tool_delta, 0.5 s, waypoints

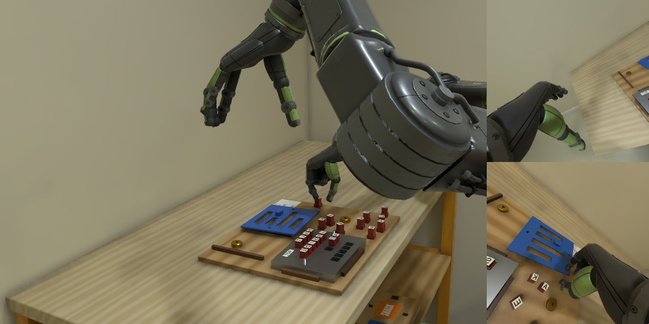R 172 436 1196, 0 100 1, -80 -1 60, 11, tips 15 29 124, 15 65 125, 7 43 73, -10 40 65, -21 39 59. L 9 146 744, 0 100 0, 91 0 -41, 96, tips 15 12 123, 21 -106 124, 4 -106 125, -13 -107 122, -28 -104 102. Base. Camera 515, -1 27 96, 100 5 0

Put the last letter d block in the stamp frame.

R426552516501500504501t500500500i500500500m500500501r500500501l500500501 L500500500 B500500500
